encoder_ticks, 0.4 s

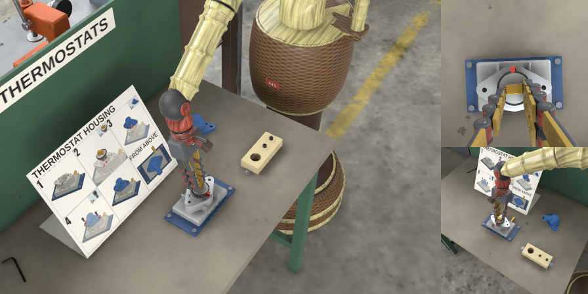R joints -4 55 2 69 15 54 83, 787 106 107, 0 20 -98, 100 3 0, 26. Torso joints 270. Camera 1596 790 1405, -54 -40 -74, -59 81 -1
2006,2675,2072,2833,2214,2659,2998,26,270

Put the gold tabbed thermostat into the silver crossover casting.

2007,2674,2074,2836,2214,2655,3007,0,270
